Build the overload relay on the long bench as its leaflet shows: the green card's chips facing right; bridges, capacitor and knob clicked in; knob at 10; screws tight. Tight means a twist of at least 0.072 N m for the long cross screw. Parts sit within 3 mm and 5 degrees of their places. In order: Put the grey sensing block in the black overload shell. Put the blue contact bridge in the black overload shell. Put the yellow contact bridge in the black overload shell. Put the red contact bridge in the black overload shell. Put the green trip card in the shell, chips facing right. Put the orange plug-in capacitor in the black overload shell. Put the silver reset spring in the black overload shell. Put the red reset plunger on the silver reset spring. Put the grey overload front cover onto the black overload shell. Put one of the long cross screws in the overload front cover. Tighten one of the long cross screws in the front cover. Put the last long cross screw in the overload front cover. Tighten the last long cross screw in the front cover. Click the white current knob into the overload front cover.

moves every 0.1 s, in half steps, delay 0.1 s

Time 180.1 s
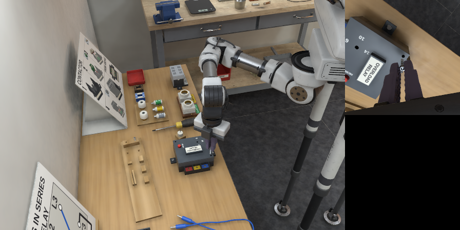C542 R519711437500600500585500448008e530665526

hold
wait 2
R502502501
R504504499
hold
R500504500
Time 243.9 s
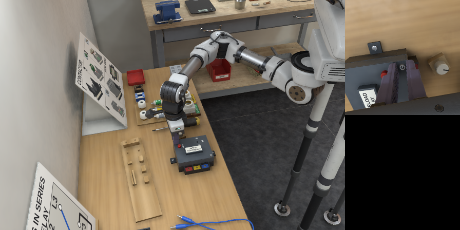C542 R488719456500600500464500593014e536663532

R500500500500382500500
R500500500500382500500
R500500500500380500500
R500500500500380500500
R500500500500382500500
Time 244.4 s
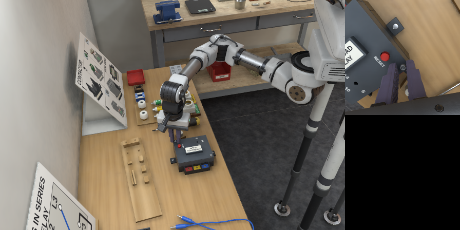C542 R488719456500600500402500522014e535666532

R500500500500382500500
R500500500500382500500
R500500500500382500500
R499500502500380500500
R499500502500380500500e498518499
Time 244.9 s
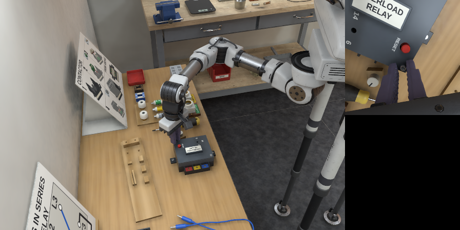C542 R488719456500600500436500424014e535668532

R500500500500382500500
R501500498500382500500
R500500500500380500500
R500500500500388500486
R500500500500430500500
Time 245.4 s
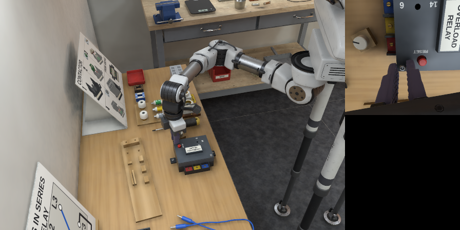C542 R488719456500600500549500413014e535672532

R500500500
R500500500500496500500
hold
hold
R500500500500550500500
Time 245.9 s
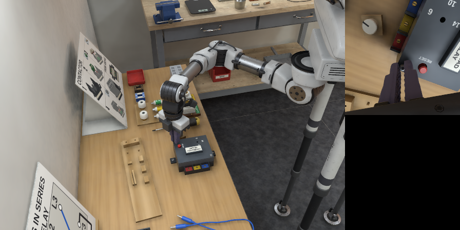C542 R488719456500600500573500432008e535672532

R500500500500598500500
R500500500500618500500
R500500500500618500500e500498500
R500500500500618500500
R500500500500618500500
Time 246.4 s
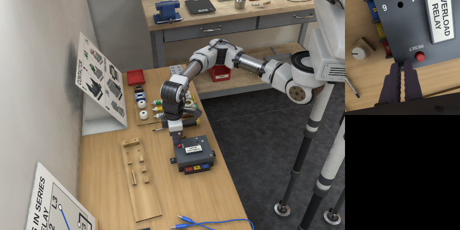C542 R488719456500600500504500400008e535670532

R499500502500620500500
R499500502500620500500
R501500503500618500500
R501500503500618500500e503494503
R501500503500620500500
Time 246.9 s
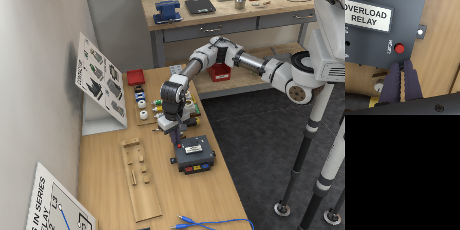C542 R488719455500600500413500451008e535667532

R501500503500620500500
R501502503501618498500
R501502503501618498500
R503502503501618498500e502488501
R503502503501620498500
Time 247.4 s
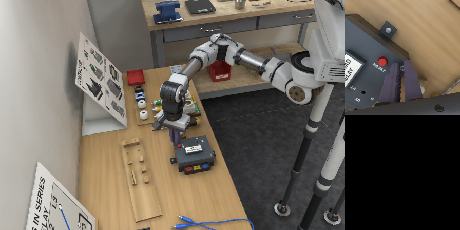C542 R487719455500600500416500555008e535664532

R504502501501620498500
R504502501503618499500
R504502501501618498500e501490498
R504502501501618498500
R504502501501618498500
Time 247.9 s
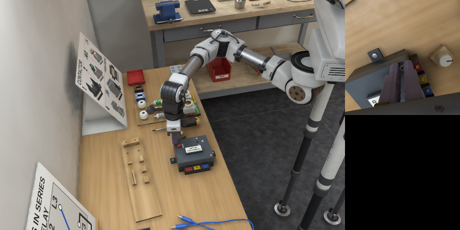C542 R487719456499600500499500600008e536661532

R504502501501618498500
R504502499501620498500
R504502499501620498500
R504502499501618498500e503482497
R503502499501610498510
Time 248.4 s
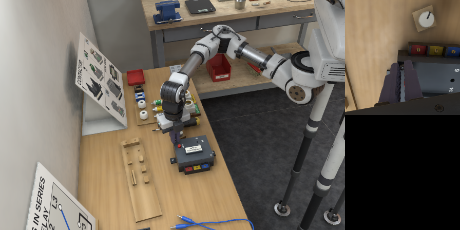C542 R487719456499600500593501536008e537655532

R503502499499570497507
hold
R503502499500504500500
hold
hold
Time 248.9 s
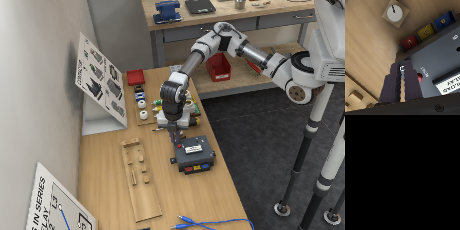C542 R487719456499600500599501484008e537652531

hold
hold
R500500500500490500500
R500500500500450500500
R500500500500408500500
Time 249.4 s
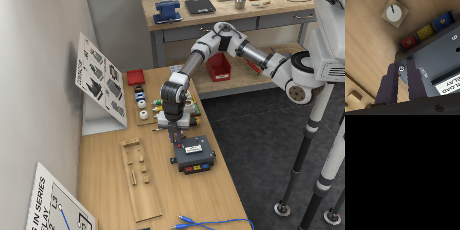C542 R488720456499600500599501484015e537652531

R500500500500386500500
R500500500500382500500
R500500500500380500500
R500500500500380500500
R500500500500382500500e495528503
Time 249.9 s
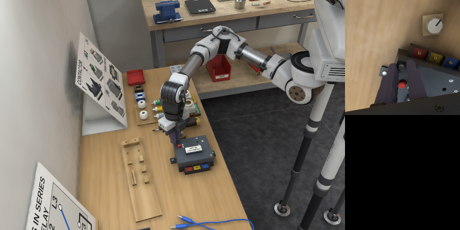C542 R488720456500600500567500575015e537657532

R500500500500382500500
R498500499500382500500
R500500500500382500500
R500500500500380500500
R499500502500380500500
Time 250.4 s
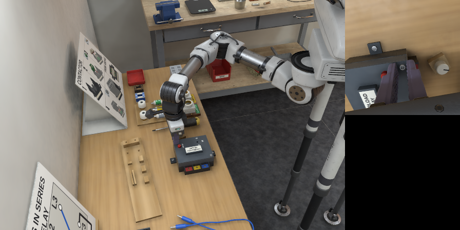C542 R488719456500600500465500594015e535663532

R500500500500382500500
R500500500500382500500
R500500500500382500500
R500500500500382500500
R500500500500380500500
